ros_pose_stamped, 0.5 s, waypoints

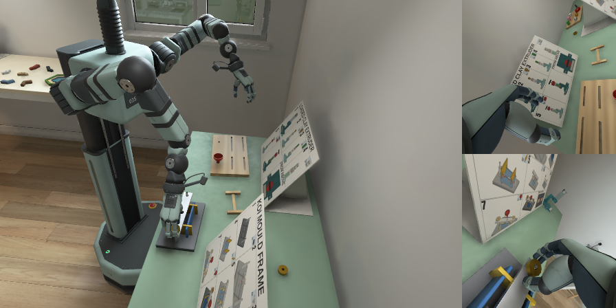R 467 -281 83, 0 1 -100, 32 -95 -1, 34, tips 12 16 104, 20 63 105, 5 63 105, -8 34 55. L 425 290 276, -1 0 -100, -99 17 1, 57, tips 13 -4 104, 20 -71 105, 5 -74 105, -8 -34 55. Base. Camera 826 -723 792, -32 73 -60, 90 43 6
right_pose: {position: {x: 0.4674, y: -0.2806, z: 0.0834}, orientation: {x: -0.987, y: -0.163, z: -0.002, w: 0.004}}
right_gripper: {position: 0.0343}
right_thumb: {thumb_x: 0.0122, thumb_y: 0.0161, thumb_z: 0.1042}
right_index: {index_x: 0.0199, index_y: 0.0626, index_z: 0.1053}
right_middle: {middle_x: 0.0049, middle_y: 0.0633, middle_z: 0.1052}
right_ring: {ring_x: -0.0082, ring_y: 0.0335, ring_z: 0.0555}
left_pose: {position: {x: 0.4247, y: 0.2904, z: 0.2765}, orientation: {x: 0.644, y: -0.765, z: -0.003, w: 0.003}}
left_gripper: {position: 0.0566}
left_thumb: {thumb_x: 0.0128, thumb_y: -0.0037, thumb_z: 0.1044}
left_index: {index_x: 0.0196, index_y: -0.0712, index_z: 0.1055}
left_middle: {middle_x: 0.0054, middle_y: -0.0744, middle_z: 0.1053}
left_ring: {ring_x: -0.0082, ring_y: -0.0335, ring_z: 0.0554}
base: {forward: 0.0000, left: 0.0000, turn_left: 0.000}

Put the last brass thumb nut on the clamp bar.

right_pose: {position: {x: 0.4649, y: -0.2809, z: 0.1110}, orientation: {x: -0.982, y: -0.190, z: -0.001, w: 0.004}}
right_gripper: {position: 0.0346}
right_thumb: {thumb_x: 0.0117, thumb_y: 0.0158, thumb_z: 0.1042}
right_index: {index_x: 0.0199, index_y: 0.0625, index_z: 0.1053}
right_middle: {middle_x: 0.0050, middle_y: 0.0635, middle_z: 0.1054}
right_ring: {ring_x: -0.0082, ring_y: 0.0335, ring_z: 0.0556}
left_pose: {position: {x: 0.4723, y: 0.2743, z: 0.1722}, orientation: {x: 0.504, y: -0.864, z: 0.002, w: 0.000}}
left_gripper: {position: 0.0348}
left_thumb: {thumb_x: 0.0128, thumb_y: -0.0150, thumb_z: 0.1040}
left_index: {index_x: 0.0195, index_y: -0.0647, index_z: 0.1050}
left_middle: {middle_x: 0.0053, middle_y: -0.0657, middle_z: 0.1048}
left_ring: {ring_x: -0.0082, ring_y: -0.0335, ring_z: 0.0553}
base: {forward: 0.0000, left: -0.0001, turn_left: 0.000}
